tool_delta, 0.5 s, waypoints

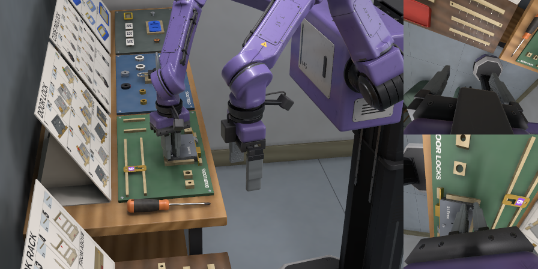R -95 962 1519, 0 100 0, -88 0 -48, 16. L 75 750 1115, 0 100 0, -27 0 96, 94. Base. Camera 993, -1 51 86, 100 1 0

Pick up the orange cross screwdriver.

R452467467498547511500 L542567551500500500476 B500500500
